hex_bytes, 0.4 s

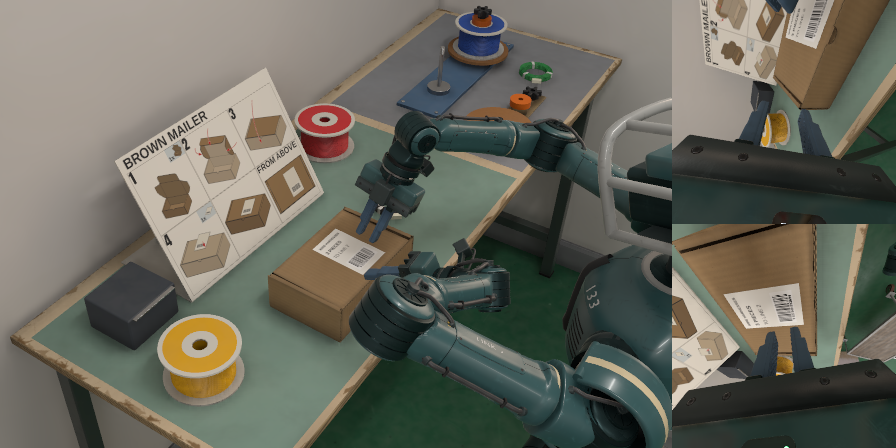R 67 977 1169, -37 91 -16, 80 23 -55, 18. L 78 974 1020, -78 42 46, 36 91 -21, 40. Base. Camera 1121, 0 63 77, 100 -1 0

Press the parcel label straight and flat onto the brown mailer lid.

71770958A800800800A2E800800800800800800A2E800800800
